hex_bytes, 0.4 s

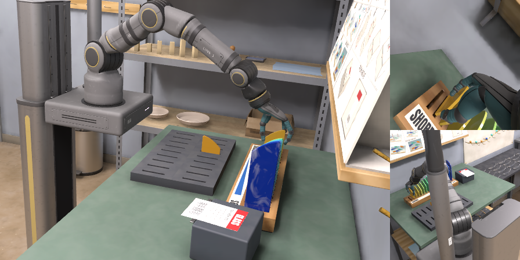R 267 418 1148, 2 100 -1, 99 -2 -15, 40, tips 13 12 105, 17 54 104, 4 74 106. Base. Camera 498, 3 34 94, 100 -8 0

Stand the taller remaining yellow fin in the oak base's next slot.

8097FA8788027FB818AFD800800800800800800800800800800800800
